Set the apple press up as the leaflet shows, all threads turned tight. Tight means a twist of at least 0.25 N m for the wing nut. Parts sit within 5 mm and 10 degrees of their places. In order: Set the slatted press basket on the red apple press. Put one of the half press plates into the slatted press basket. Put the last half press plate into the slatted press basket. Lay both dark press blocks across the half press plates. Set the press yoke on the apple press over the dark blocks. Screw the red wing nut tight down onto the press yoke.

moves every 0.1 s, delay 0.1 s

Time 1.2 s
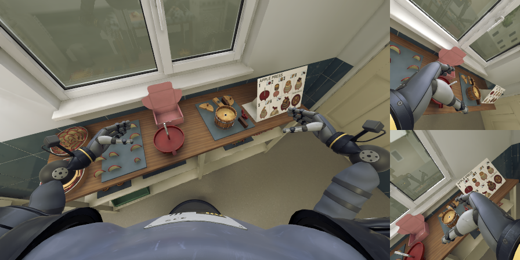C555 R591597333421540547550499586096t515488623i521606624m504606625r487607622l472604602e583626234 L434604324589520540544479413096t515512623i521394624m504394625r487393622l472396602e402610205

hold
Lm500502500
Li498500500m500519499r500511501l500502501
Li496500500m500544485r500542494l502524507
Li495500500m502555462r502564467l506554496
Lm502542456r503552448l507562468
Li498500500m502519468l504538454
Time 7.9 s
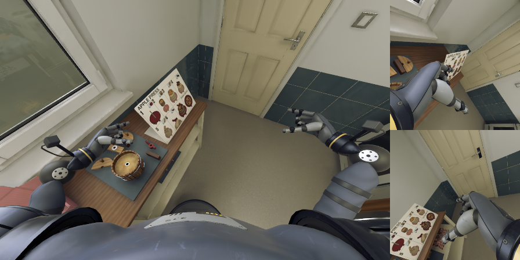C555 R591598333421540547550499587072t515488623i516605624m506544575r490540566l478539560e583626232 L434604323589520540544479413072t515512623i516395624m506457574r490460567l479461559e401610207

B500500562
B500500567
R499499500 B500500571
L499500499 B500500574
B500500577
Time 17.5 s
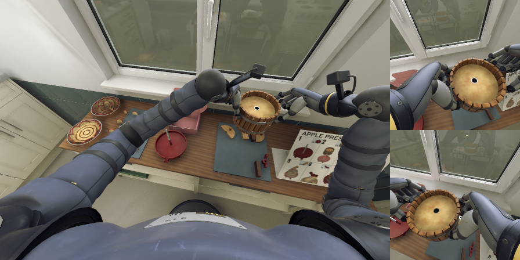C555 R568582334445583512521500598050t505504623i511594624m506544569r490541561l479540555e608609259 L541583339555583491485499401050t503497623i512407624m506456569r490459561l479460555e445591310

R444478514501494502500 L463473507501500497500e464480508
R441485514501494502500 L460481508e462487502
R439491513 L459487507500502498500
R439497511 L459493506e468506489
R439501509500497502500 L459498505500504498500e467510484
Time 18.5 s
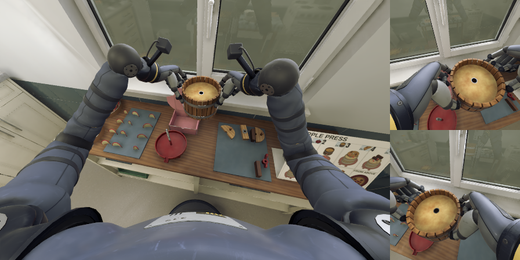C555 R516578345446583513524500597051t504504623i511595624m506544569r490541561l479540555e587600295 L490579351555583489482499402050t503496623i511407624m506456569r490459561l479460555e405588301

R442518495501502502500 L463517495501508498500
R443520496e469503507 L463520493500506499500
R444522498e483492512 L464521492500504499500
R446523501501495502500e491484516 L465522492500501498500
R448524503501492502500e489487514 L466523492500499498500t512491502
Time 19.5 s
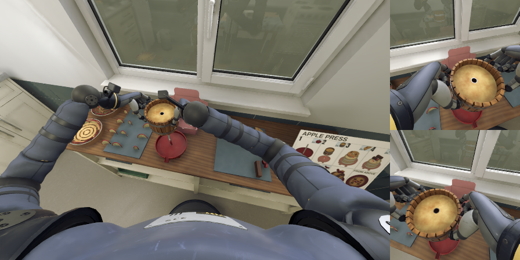C555 R476608346445583512522500597051t504503623i511595624m506544569r490541561l479540555e569602301 L450608352555583490483499402049t504495623i511406624m506456569r490459561l479460555e379592267

hold
L511500494m500500501
Ll500500501
R491496498
R491497498m500500501r500500501l500499501 L512498495500503497500
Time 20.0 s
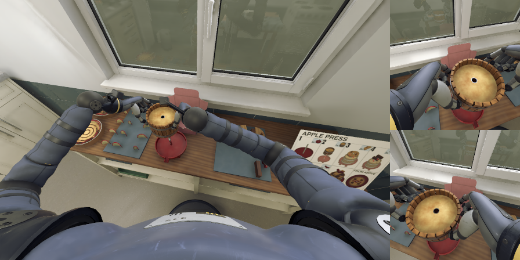C555 R476612346446583512522500597051t504503623i511594624m506544569r490541561l479540555e570604299 L450612351555583490482499402049t504495623i511406624m506456570r490459561l479460556e380594265

R491499498500497501500 L512501495499503497500
R491500497499497501500 L511503494499503496500
R491500497499498501500 L511503494499503496500
R490501497499498500500 L511503494499503496500
R491501497 L511503494499503496500
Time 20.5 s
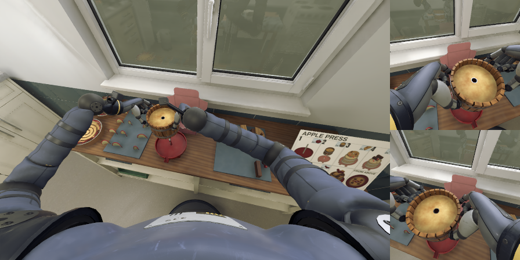C555 R476613346447584511523501597051t503503623i511594624m506544570r490541562l479539556e569604299 L450614351557581489483498402049t504495623i511406624m506456570r490459561l479460556e380595264

R491501498499497501500 L511503494
R491501498 L512502495499503497500
R491501498500498501500 L512502495
R491502497 L512503494
R491503497 L511503494
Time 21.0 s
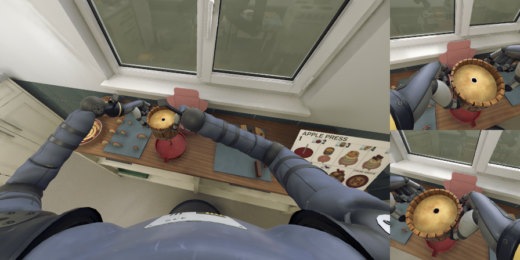C555 R476616346449586510523502597051t503503623i511594624m506544570r490541562l479539556e568604298 L450617351559580487483497402049t504495623i511406624m506456570r490459561l479460556e380596263

R491503498 L511502494
R492502498 L512502495
R492500498
L512498495
hold
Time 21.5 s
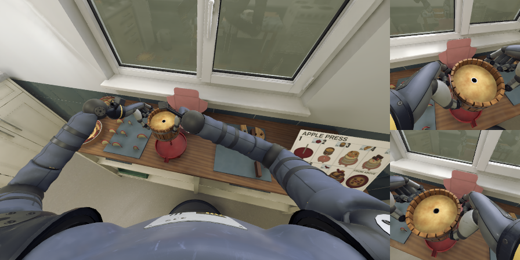C555 R476618346449586510522502597051t503503623i511594624m506544570r490541562l479539556e569605297 L450620351559580487483497402049t504495623i511406624m506456570r490459561l479460556e380597263

hold
R490507498t506505501i502493501 L512508494t506495501i502507501
R489519498t501500500i500499500 L513520494t501500500i500501500
R489528498t500499500i500501500e500508492 L514528494t500502500i500499500
R491531499t502500501 L513530496500503498500i500501501
R492531499t504500501i500499501 L511531496i500503501
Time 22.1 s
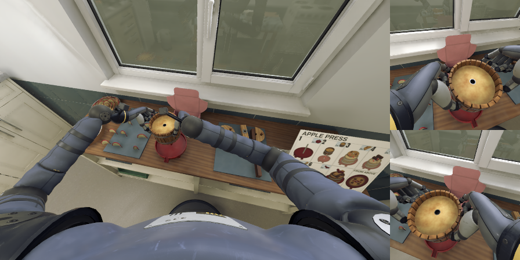C555 R475626346449586510522502597055t499501622i511597623m506544569r490541562l479539556e569608295 L451628350559580487482497402055t500498622i511401623m506456569r490459561l479460556e382600261

R491531498 L511532495
R491531497t505501501i500498500 L510532495t505498501
R494532498t520505504i504486503m500500504r500499504l500500503e498507492 L507533496t516498503i504509503m500501506r500501505l500501503
R495533497t522510504i505479504m500500502r500499502l500500502e498507492 L507534496t516493503i504513503m500501504r500500504
R495531497m500500499r500500499l501500500e496507491 L507532496t513491503i504515504m500500501r499500500l501500500
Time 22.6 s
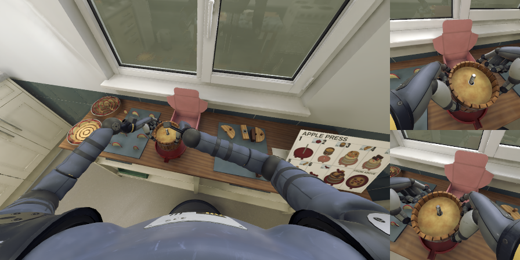C555 R474645346449585509521502598060t496498621i511603622m506544571r490541563l478539557e570613289 L452646350560579486481497402058t501500622i511399623m506456570r490460562l479461557e387606259

R494524497t516514503m500500497l501500498e495506492 L508527495t512489503i503515503m500499498
R493517497t514515503i503480503m500500497r500500497l501500498 L508520495t512490502r500500497
R498509496t514516503i503479503m500500498r500501498l500501498 L503510496l500499499
R505507495m500500498r500501498 L498507497t511489502
R511504496t510515502i503478503l500501498 L490505500t509490502
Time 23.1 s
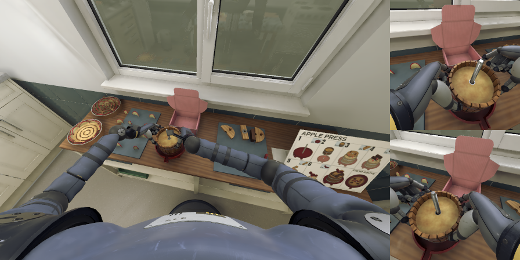C555 R475656346448585509520502598059t504499623i513601624m506544569r490541561l479540556e570615287 L450657351560579487480498402059t505502623i513399624m506456570r490460562l479460557e390609260

R515499496t503514501i503484502 L484500502t504490501
R515494496t499511500i502488500m500500499r500500499 L484495502t500492501i502509501
R513492496t503509500i501489499m500500498r499501498l500500498 L487492502t502496500i501505500
R508495498t504488500i500512499m500500506r500499506l500498505 L493494501t502507500i500494499m500501505r500499503l500500502
hold
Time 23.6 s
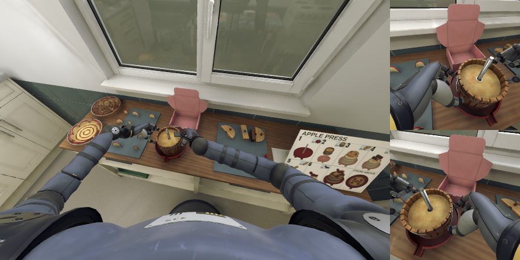C555 R482655344448585509520502598031t511515625i516578626m506544567r490542559l479541554e577615283 L444657352560579486480497402041t513491625i515414626m506456570r490460562l479460556e389607259

Lr500500502
Rm500500503 Lr500500502l500501501
R502498500t500502500i500496500 L500498500r500501501
R506491500t500510500i500488500e507495505 L497490501r500501501l500501501
R512484502499499500500i500488500 L493481504
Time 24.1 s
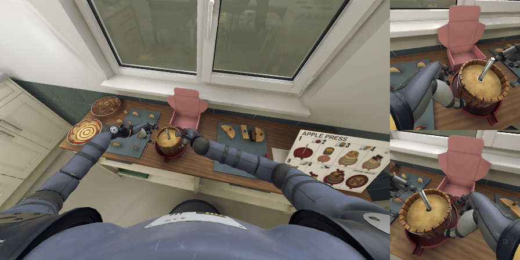C555 R483655344448585509520502598051t515502625i515592625m506544574r490541566l478539559e578615283 L443656352560579486480497402051t515499625i515408625m506457575r490459565l478461559e388607259

R525485510494498498500t500509500i500489500 L491474512500498500500
R538489520490497496500t500509500i500488500 L491472519500495500500
R548492528488497495500t500509500i500488500 L489473516500495500500
R555493531487497496500t500508500i500495500e530467515 L487476508500496500500
R558495531488497497500t500501500i500499500e530468511 L491485502
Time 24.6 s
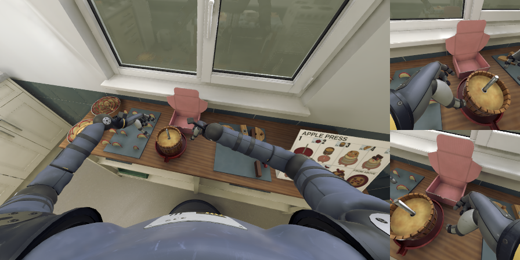C555 R496649349451587499518511598029t515515625i515574626m506543574r490541566l478539559e590605289 L439644358560579489484498401051t515499625i515408625m506457575r490460566l478461559e385602262

R559497530490497499500t501509498i501488497m500500499r500500499e526473505
R559503527492496501500t500503500i500498500m499500500r499500500e524479499 L500500500
R560508525496495502500t500509498i500493498m500500499
R561513522501493503500t501518496i502486496m500500497r500500497l501501498
R560516519506492504500t499500500i499503501m500500501r500500501l500500501
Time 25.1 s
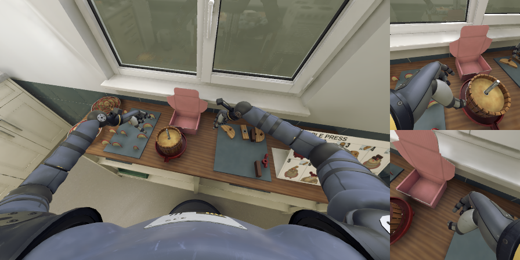C555 R531649366454586479511529595015t515525624i516565625m506543574r490541566l478539559e603592291 L436640359561579490487498401051t515499625i515408625m506457575r490460566l478461559e383601262

R559519518512493504500m500500501
R555520517517494503500t499490502m500500502r500500502
R544518515518497502500
R530515512515500501500
R515509507
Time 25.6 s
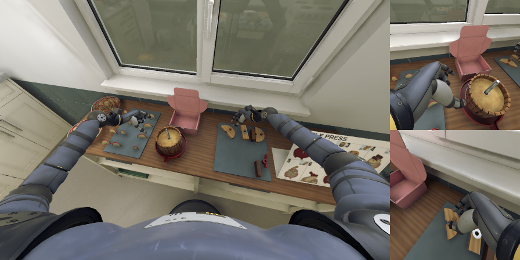C555 R560658376450586493499507600015t515525624i515568626m506543574r490540566l478539560e610593283 L436640359561579490487498401051t515499625i515408625m506457575r490460566l478461559e383601262

R504503502503500499500
hold
R499500499
hold
hold
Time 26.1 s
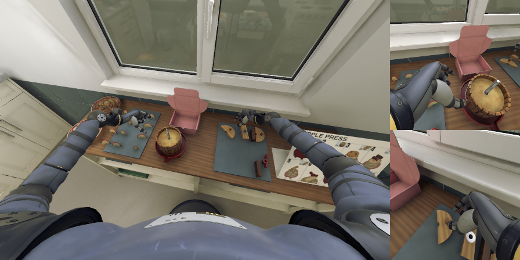C555 R565661378450587500499500600016t515525624i515568626m506543574r490540566l478539560e610595281 L436640359561579490487498401051t515499625i515408625m506457575r490460566l478461559e383601262

R499499500
R498499500
hold
hold
hold
R496511499
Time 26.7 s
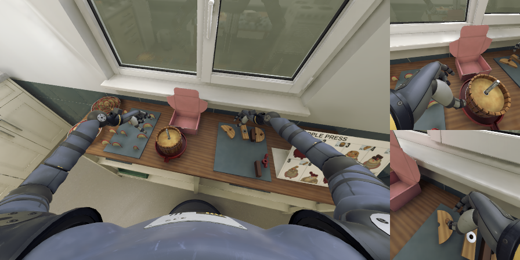C555 R564660378450587500499500600016t515525624i515568626m506543574r490540566l478539560e610595281 L436640359561579490487498401051t515499625i515408625m506457575r490460566l478461559e383601262

R491522499
R490528499
R492528501
R496524500
R499516499
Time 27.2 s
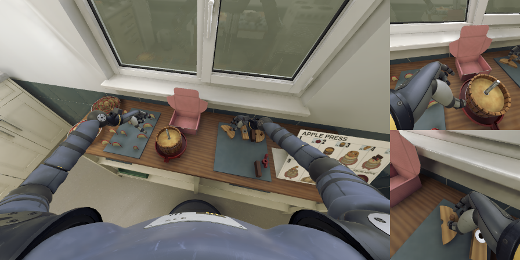C555 R560673378450587499499500600016t515525624i515568626m506543574r490541566l478539560e603600282 L436640359561579490487498401051t515499625i515408625m506457575r490460566l478461559e383601262

R501507500
R500502500
R500500500
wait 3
R501500500
hold
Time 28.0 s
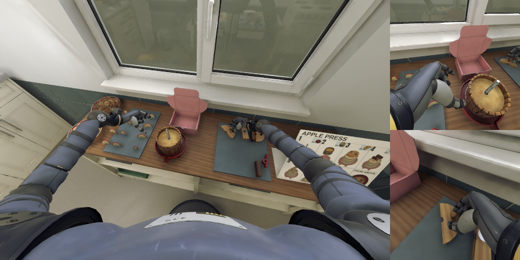C555 R560676378450587500499500600016t515525624i515568626m506543574r490540566l478539560e600603283 L436640359561579490487498401051t515499625i515408625m506457575r490460566l478461559e383601262

R501499501
hold
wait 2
Rt500505500i500494500
hold
Ri500493499
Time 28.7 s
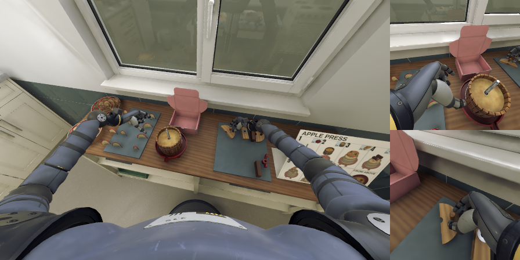C555 R561675378450587500499500600015t515526624i515567626m506543574r490540566l478539560e600603283 L436640359561579490487498401051t515499625i515408625m506457575r490460566l478461559e383601262

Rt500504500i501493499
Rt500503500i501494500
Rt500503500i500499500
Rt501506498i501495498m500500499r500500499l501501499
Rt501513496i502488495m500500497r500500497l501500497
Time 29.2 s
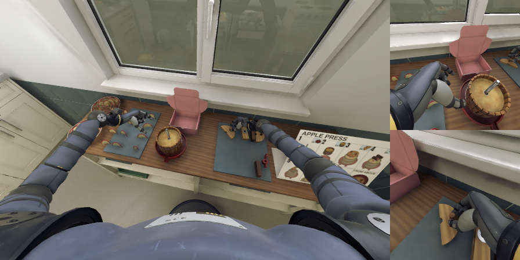C555 R560675378450587500499500600006t515530625i516559626m506543574r490540566l478539560e600603283 L436640359561579490487498401051t515499625i515408625m506457575r490460566l478461559e383601262

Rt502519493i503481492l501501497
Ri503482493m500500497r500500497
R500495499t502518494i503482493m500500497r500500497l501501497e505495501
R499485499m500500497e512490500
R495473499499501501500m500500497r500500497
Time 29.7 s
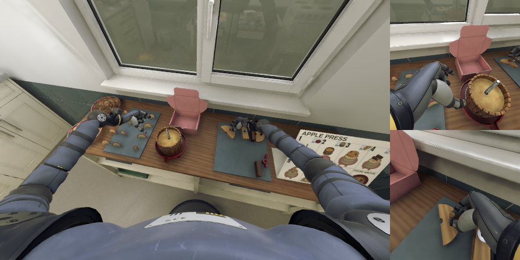C555 R560675378450587500499500600004t515533624i516558625m506544570r490541562l479540556e601602283 L436640359561579490487498401051t515499625i515408625m506457575r490460566l478461559e383601262

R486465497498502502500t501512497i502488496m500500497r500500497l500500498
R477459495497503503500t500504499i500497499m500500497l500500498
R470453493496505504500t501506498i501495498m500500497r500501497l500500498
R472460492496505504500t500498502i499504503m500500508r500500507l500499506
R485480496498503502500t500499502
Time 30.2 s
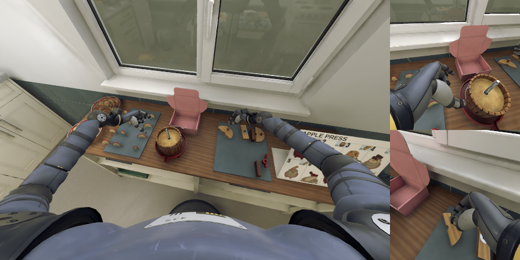C555 R551655376447585499504504600000t515539622i517551623m506544566r490541558l479540553e610594282 L436640359561579490487498401051t515499625i515408625m506457575r490460566l478461559e383601262

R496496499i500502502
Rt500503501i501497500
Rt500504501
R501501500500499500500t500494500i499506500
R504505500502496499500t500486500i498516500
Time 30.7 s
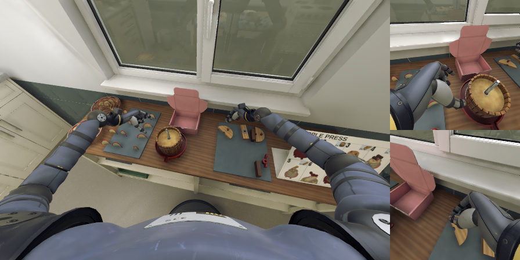C555 R547650375446584499506506600000t515540625i517553626m506544575r490540566l479539559e610593282 L436640359561579490487498401051t515499625i515408625m506457575r490460566l478461559e383601262

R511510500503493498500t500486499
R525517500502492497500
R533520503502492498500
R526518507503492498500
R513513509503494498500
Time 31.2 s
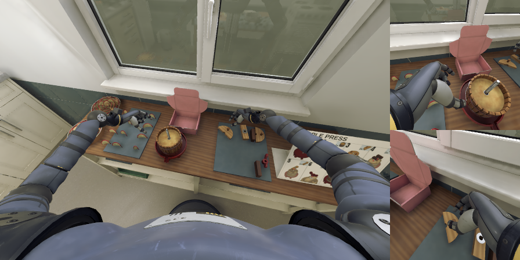C555 R557657376449586496495502600016t515526624i515568626m506544575r490540566l479539559e611593282 L436640359561579490487498401051t515499625i515408625m506457575r490460566l478461559e383601262

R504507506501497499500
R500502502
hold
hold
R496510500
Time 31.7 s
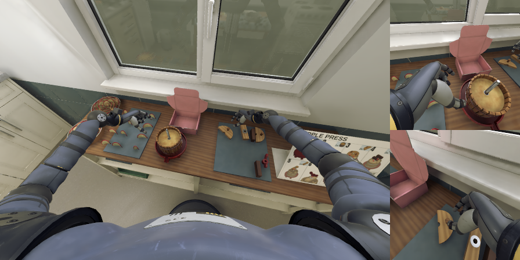C555 R560660378450586494489500599016t515525624i515568626m506544575r490540566l479539559e608595284 L436640359561579490487498401051t515499625i515408625m506457575r490460566l478461559e384601262

R492522499
R490529499
R492529500
R496524499
R499516500
